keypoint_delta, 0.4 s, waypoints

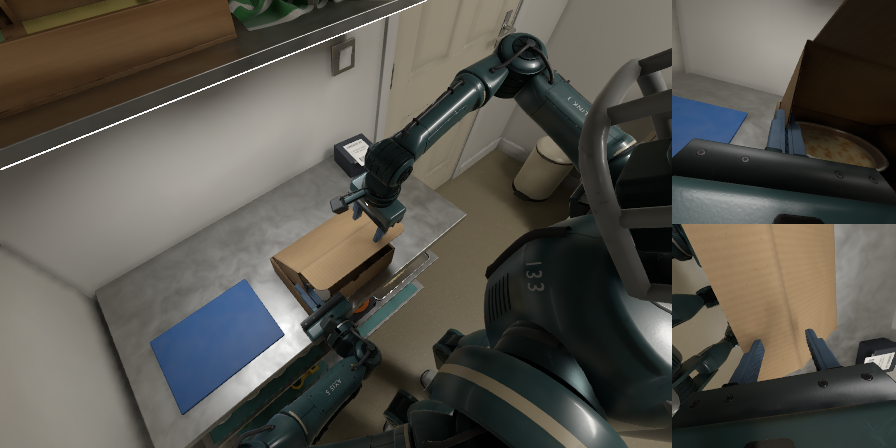R 58 554 396, -10 99 11, -62 -15 77, 58. L -94 674 304, -65 2 76, 76 -3 65, 1. Base. Camera 788, -2 81 59, 100 2 0

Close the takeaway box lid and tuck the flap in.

R520541475460504551462460549 L500498500503502504496503498
